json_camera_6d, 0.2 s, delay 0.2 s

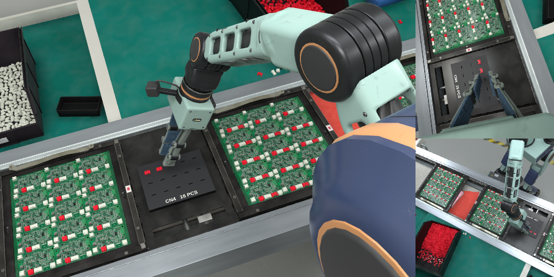R -87 32 1024, -34 68 65, -31 -73 61, 22. Base. Camera 898, -6 -62 -78
{"arm": {"position": [-0.087, 0.032, 1.024], "rotation": [-0.889, -0.007, -0.457, -0.306, -0.734, 0.607], "gripper": 0.022}, "base": [0.000, 0.000, 0.000]}

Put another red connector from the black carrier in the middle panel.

{"arm": {"position": [-0.110, 0.049, 1.021], "rotation": [-0.889, -0.009, -0.458, -0.306, -0.734, 0.606], "gripper": 0.022}, "base": [0.000, 0.000, 0.000]}
